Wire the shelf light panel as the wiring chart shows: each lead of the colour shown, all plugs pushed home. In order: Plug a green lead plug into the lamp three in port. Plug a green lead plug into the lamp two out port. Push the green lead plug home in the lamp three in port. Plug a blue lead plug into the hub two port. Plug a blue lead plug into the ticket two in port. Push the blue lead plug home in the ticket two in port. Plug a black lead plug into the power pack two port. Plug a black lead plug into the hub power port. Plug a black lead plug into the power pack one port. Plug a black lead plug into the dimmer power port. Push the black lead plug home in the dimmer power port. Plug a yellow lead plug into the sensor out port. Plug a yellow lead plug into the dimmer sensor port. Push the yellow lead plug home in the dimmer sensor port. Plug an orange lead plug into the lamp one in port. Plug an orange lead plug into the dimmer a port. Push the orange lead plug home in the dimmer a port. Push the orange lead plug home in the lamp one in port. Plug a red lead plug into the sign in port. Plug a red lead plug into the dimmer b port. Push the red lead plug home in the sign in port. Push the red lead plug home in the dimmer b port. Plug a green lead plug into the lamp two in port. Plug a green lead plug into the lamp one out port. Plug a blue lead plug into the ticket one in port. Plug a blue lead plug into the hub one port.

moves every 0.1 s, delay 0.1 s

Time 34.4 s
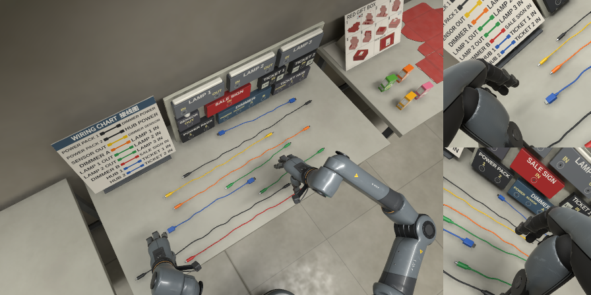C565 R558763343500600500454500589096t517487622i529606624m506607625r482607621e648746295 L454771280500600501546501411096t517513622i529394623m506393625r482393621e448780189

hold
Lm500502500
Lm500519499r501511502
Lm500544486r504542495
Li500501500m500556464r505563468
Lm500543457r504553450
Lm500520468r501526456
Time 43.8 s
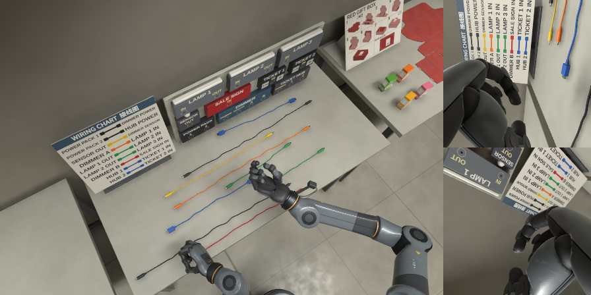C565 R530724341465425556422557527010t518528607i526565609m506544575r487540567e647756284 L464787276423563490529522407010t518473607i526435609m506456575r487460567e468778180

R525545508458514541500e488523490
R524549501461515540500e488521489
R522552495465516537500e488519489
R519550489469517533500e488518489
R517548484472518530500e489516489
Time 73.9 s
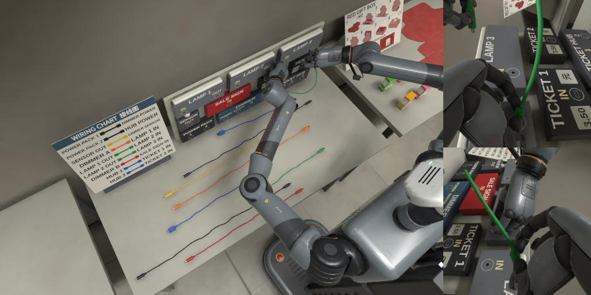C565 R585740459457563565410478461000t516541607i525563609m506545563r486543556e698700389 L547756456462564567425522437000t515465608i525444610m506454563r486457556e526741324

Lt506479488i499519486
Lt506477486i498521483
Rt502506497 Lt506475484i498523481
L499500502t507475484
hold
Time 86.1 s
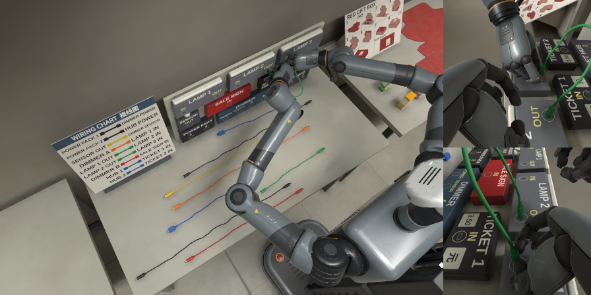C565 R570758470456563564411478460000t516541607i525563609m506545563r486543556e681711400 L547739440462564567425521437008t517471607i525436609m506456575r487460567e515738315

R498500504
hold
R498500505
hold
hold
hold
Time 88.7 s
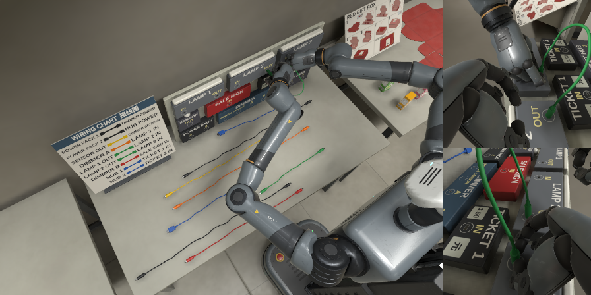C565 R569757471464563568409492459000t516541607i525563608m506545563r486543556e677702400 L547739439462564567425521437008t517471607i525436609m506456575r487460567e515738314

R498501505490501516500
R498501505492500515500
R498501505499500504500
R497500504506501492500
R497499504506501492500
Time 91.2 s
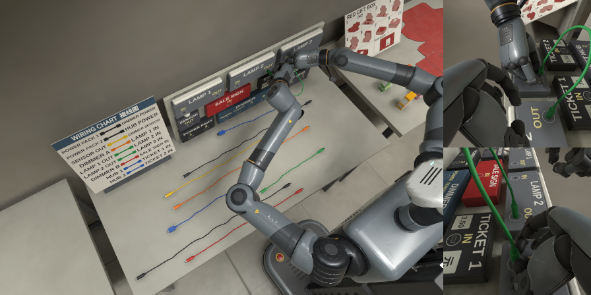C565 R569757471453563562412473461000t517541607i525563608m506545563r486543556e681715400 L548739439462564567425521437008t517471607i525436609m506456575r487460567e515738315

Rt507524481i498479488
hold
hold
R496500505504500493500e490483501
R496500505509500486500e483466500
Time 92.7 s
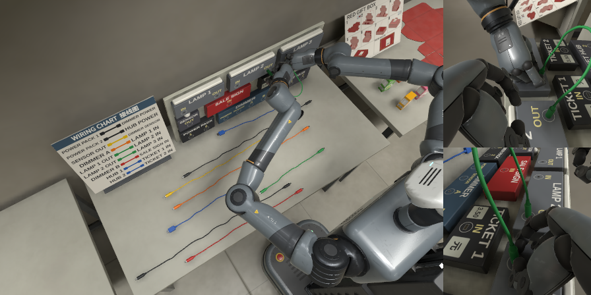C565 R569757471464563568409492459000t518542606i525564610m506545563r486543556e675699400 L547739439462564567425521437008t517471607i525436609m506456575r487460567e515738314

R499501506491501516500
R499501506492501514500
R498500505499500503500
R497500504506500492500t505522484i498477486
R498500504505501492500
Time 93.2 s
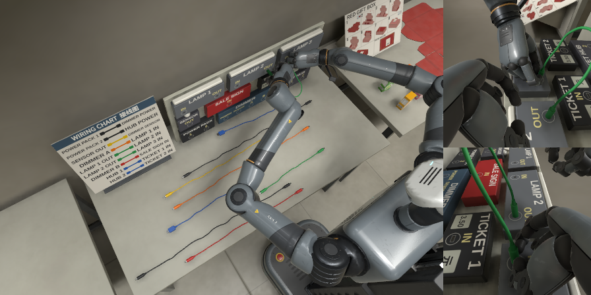C565 R569757471453563562412473461000t518542606i525564610m506545563r486543556e681714401 L548739440462564567425521437008t517471607i525436609m506456575r487460567e515738315

R498500505502501497500
hold
hold
R499501503
R500501501t504518488i499482490
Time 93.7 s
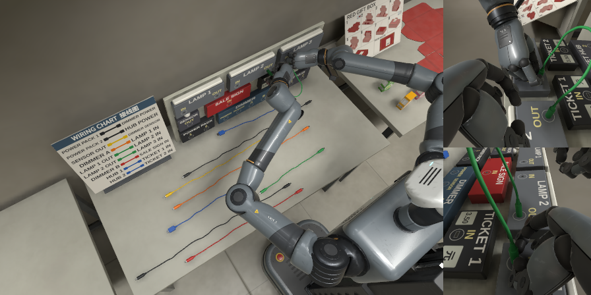C565 R569757471456563564411478461000t518542606i525564610m506545563r486543556e680709401 L547739439462564567425521437008t517471607i525436609m506456575r487460567e515738314

R500501500t501506496i499493497
Rt500499500i500501500
hold
Rt500498500i500503500
Rt500497500i500503500
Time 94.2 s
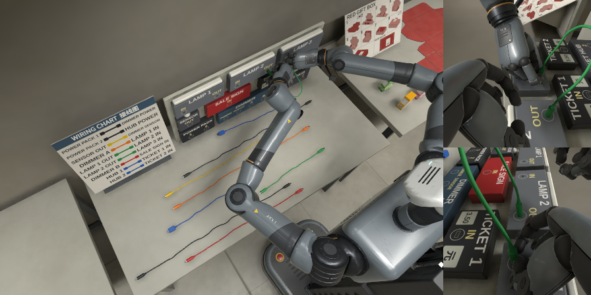C565 R569757471457563564411478461000t517541607i526564610m506545563r486543556e680709400 L547739440462564567425521437008t517471607i525436609m506456575r487460567e515738314

Rt500493500i500504500m500499502r500499502
R500499500t500490501i500501500m500499505r500499505
Ri500499500m500500506r500498506
Rt500494501i500497500m500500506r500498506
R500500499i500497499m500500506r500499505
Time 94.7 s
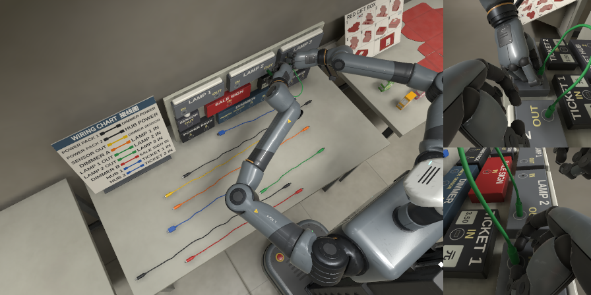C565 R569757471457563564410478461008t517531607i526567610m506544568r487541562e680709400 L547739440462564567425521437008t517471607i525436609m506456575r487460567e515738314

R500500494502500501500m500500505r500500504
R500500490504499503500m500500504
R500500492
R500500497501500501500
hold
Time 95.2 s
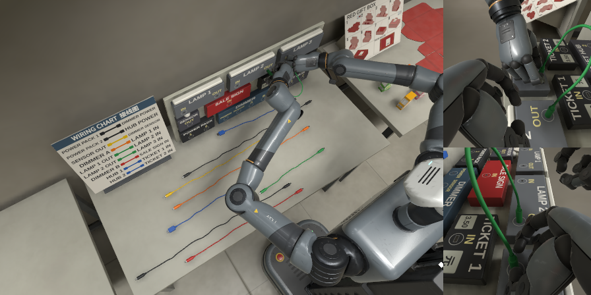C565 R569757468454559566411477459009t517529608i526564609m506544575r487540566e682708400 L547739440462564567425521437008t517471607i525436609m506456575r487460567e515738314

R500500500
hold
R500500500
R500501501t500502500i500497500
Rt500504500i500495500
R500501500t500504500
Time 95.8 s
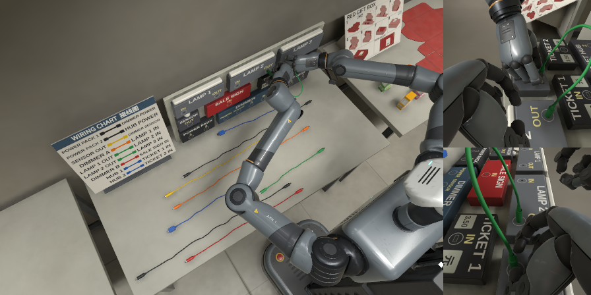C565 R569757469455559567411477460008t517529608i525564609m506544575r487540566e682709400 L547739440462564567425521437008t517471607i525436609m506456575r487460567e515738314

Ri500495500
Rt500502500i500495500
Rt500502500i500495500
Rt500503500i500499500
Rt501503498i500497498m500500499
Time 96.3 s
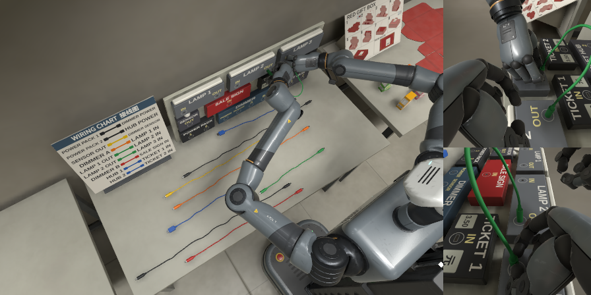C565 R569757469454559567411477460001t517533608i525556609m506544575r487540566e682709400 L547739440462564567425521437008t517471607i525436609m506456575r487460567e515738314

Rt502511494i499490493m500500497r500500498
Rt503517490i499483488r500500497
Rt503520488i498481486m500500497
R500499499t503521488i498479486m500500497r500500497
R499498499t503517491i499482489m500500497r500500497
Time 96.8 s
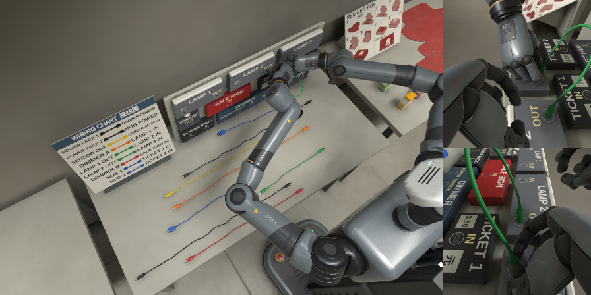C565 R569757469455559567411477460000t517534607i525556609m506544572r487540564e682709400 L547739440462564567425521437008t517471607i525436609m506456575r487460567e515738314

Rt502513493i499486491m500500497
Rt502511494i499489492m500500497r500500497
Rm500500497
Rm500500497r500501497
Rt502514493i499487491m500500497
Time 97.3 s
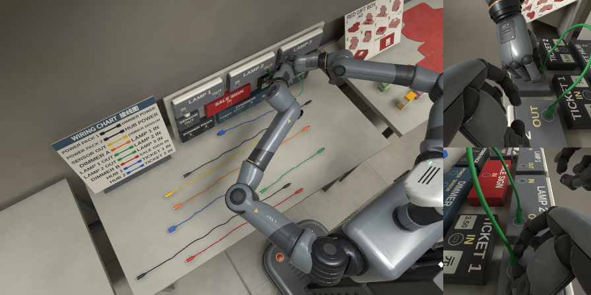C565 R569757468455559567411477460000t517534608i525556609m506544567r487540559e682708400 L547739440462564567425521437008t517471607i525436609m506456575r487460567e515738315

R499499500t502513494i499488492m500500497r500501498
R498498501m500501498r500501499
R497498502t503515492i499486490r500501499
R497499503t503517490i499484488r500501499
Rt504520489i499482487
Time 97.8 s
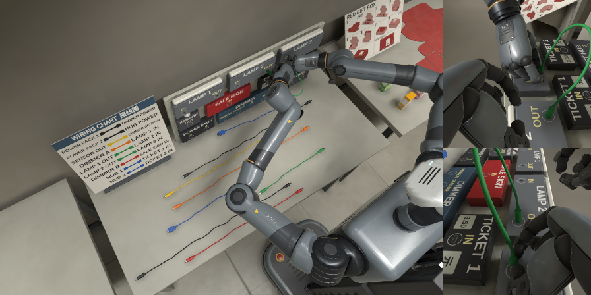C565 R569757468455559567411477460000t517534608i525555609m506545563r487542557e682708400 L547739440462564567425521437008t517471607i525436609m506456575r487460567e515738315

R497500504t504522487i498480485
R497500505t505524485i499478483
R496500505
hold
hold
hold
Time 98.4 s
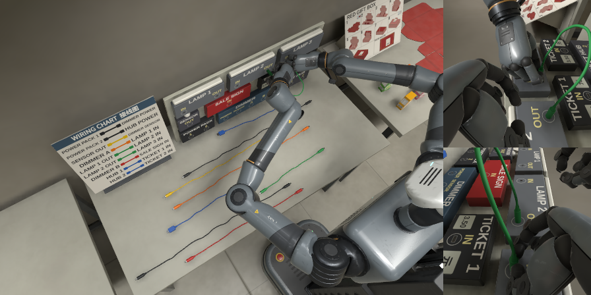C565 R568756469455560566411477460000t517534608i525555609m506545563r486543556e681709400 L548739439462564567425521437008t517471607i525436609m506456575r487460567e515738315

R497500504
R498501503
hold
R497502503
R496501503
R495501504
R495501505e495500502
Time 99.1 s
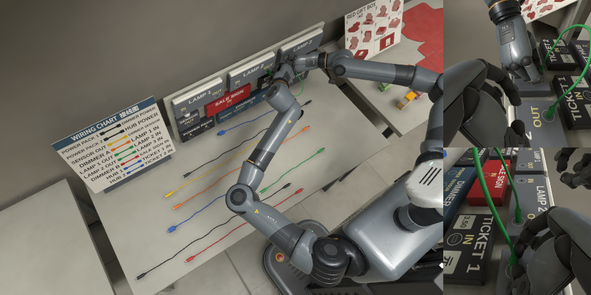C565 R568757468455559567411477460000t517534608i525555609m506545563r486543556e681708400 L547739439462564567425521437008t517471607i525436609m506456575r487460567e515738314

R496501506
R496501504
R497501503
hold
hold
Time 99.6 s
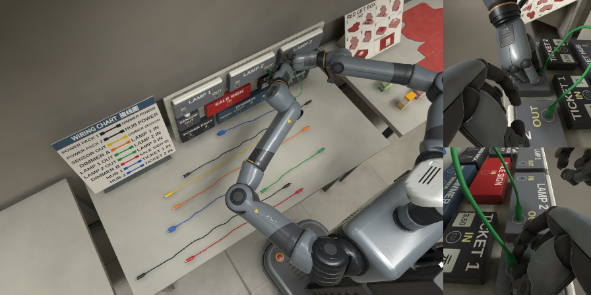C565 R567757470455559567411477460000t516534609i525554609m506545563r486543556e680709400 L547739440462564567425521437008t517471607i525436609m506456575r487460567e515738314

Rt507525483i499481485
hold
hold
R498500500t508526481i499482487
R499500499t506521487i499486491
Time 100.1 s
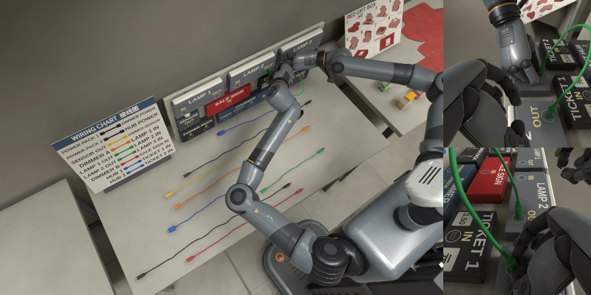C565 R568757470455559567411477460000t515533609i524553607m506545563r486543556e680709400 L547739440462564567425521437008t517471607i525436609m506456575r487460567e515738314

Rt502508496i500495497
Rt500499500i500501500
Rt500498500
Rt500497500i500502500
Rt500497500i500503500
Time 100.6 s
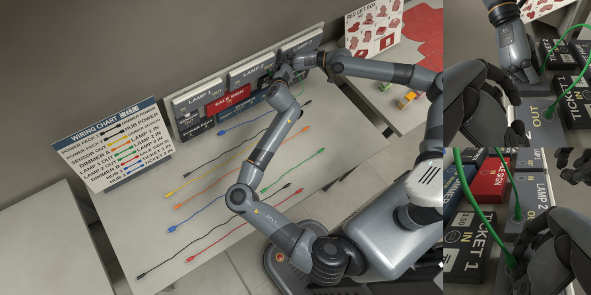C565 R567757470455559567411477460001t515532609i525553607m506545563r486543556e680708400 L547739440462564567425521437008t517471607i525436609m506456575r487460567e515738314

Rt501495499i501506500m500499502r500499502
Rt502495499i501508501m500499505r500499505
Rt502498499m500500506r500497506
Rt501501499i500505501m500500506r500498506
R500501499m500500506r500499505
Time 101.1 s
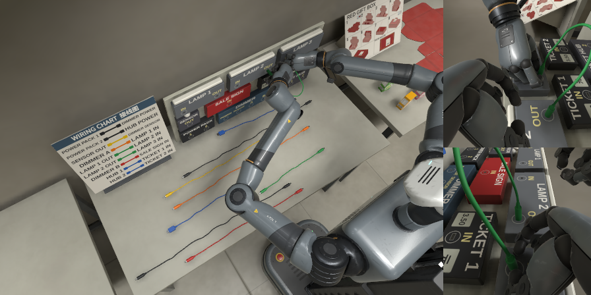C565 R567757470454559567411477459010t517526608i525562608m506544568r487541561e680709400 L547739440462564567425521437008t517471607i525436609m506456575r487460567e515738314

R504502498m500499505r500500504
R507502498
R505501499m500500502
R502501499
hold
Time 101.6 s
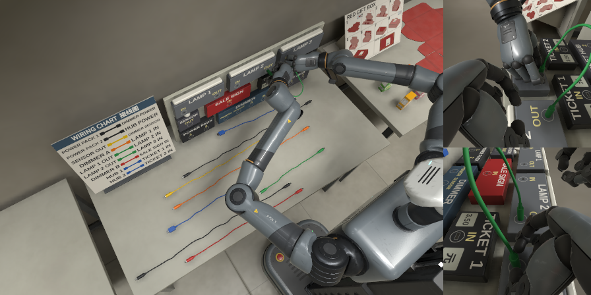C565 R569758469455559567411477460009t517528608i526564608m506544574r487540566e682709400 L547739440462564567425521437008t517471607i525436609m506456575r487460567e515738314

hold
R499499499
R500499498t500503500i500498500
Rt500505500i499496500
hold
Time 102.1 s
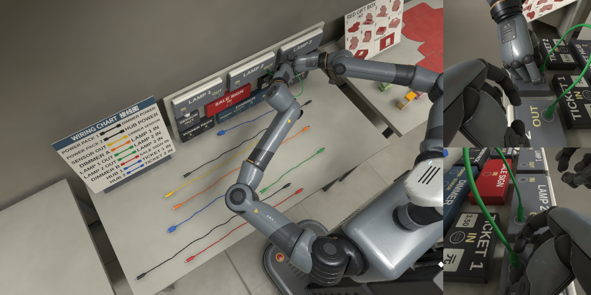C565 R569758469455559567411477460009t517529607i525564608m506544575r487540566e682709400 L547739440462564567425521437008t517471607i525436609m506456575r487460567e515738314

Ri500496500
Ri500496500
Rt500502500i500496500
Rt500503500i500496500
Rt500503500i500501500
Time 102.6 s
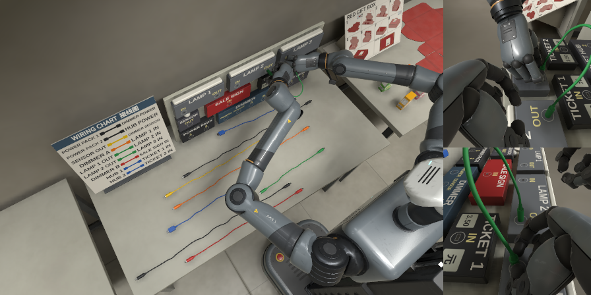C565 R569758469455559567411477460001t517533608i525558609m506544575r487540566e682709400 L547739440462564567425521437008t517471607i525436609m506456575r487460567e515738314

Rt501507496i499493496m500500499r500500499
Rt503516491i499485490m500500497r500500497
Rt504521486i498478484
R499498499m500500497r500500497
R498497498t504523486i498477484m500500497r500500497
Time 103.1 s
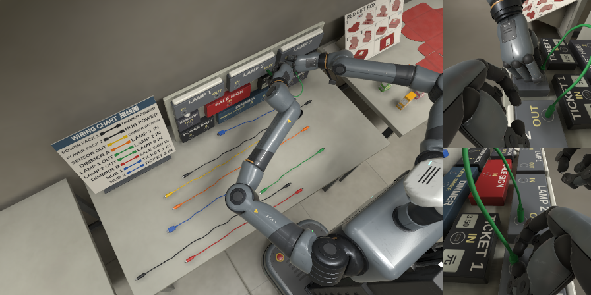C565 R569758469454559567411477459000t517535607i525557609m506544573r487540564e682709400 L547739440462564567425521437008t517471607i525436609m506456575r487460567e515738314

R498497499m500500497
Rt505523485i498478482m500500497r500500497
Rm500500497r500500497
hold
Ri498478483m500500497r500501498
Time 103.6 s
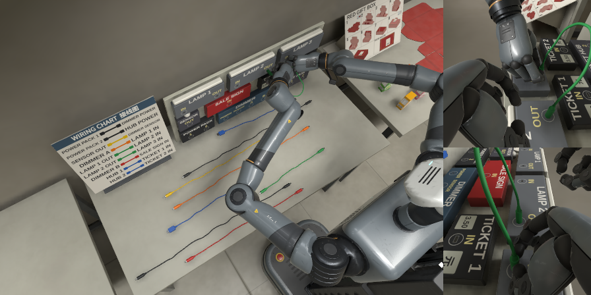C565 R569757468455559567411477460000t515535608i525556609m506544568r487540560e682708400 L547739440462564567425521437008t517471607i525436609m506456575r487460567e515738315

R498499502
Rm500500497r500501499
R497500503
R497500504m500501498r500501499
R497499504
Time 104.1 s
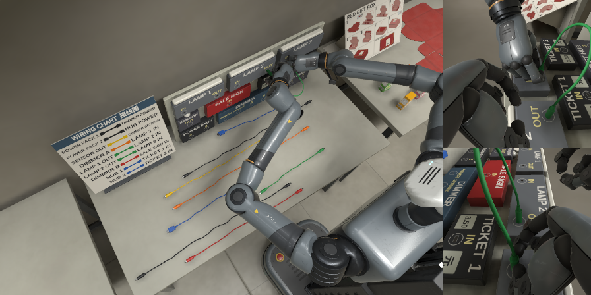C565 R569757468455559566411477460000t515535608i525556609m506544564r487541558e681708400 L547739440462564567425521437008t517471607i525436609m506456575r487460567e515738315

R497500505
R496500505
R496500505
hold
hold
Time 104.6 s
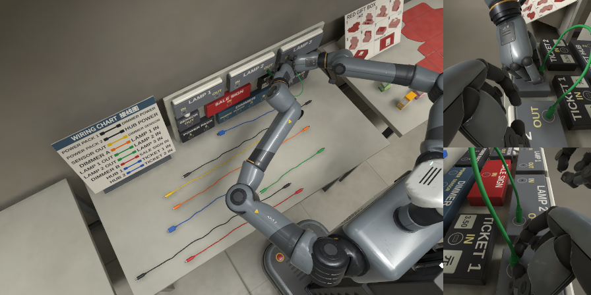C565 R569757469455559566411478459000t515535608i525556609m506545563r487542557e681708400 L547739439462564567425521437008t517471607i525436609m506456575r487460567e515738315

hold
R496500505t507524484r500501500
R496499506
R495499506
R495501506
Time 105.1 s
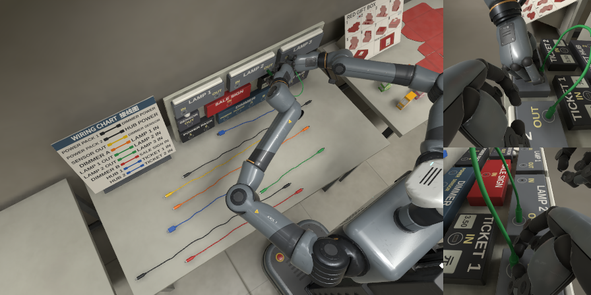C565 R568757469455559566411477459000t516535608i525556609m506545563r486543557e681709400 L548739439462564567425521437008t517471607i525436609m506456575r487460567e515738315

R496501505
R498502503t505519489i499483487
hold
Ri499482487
R502500499t506519488i499482486
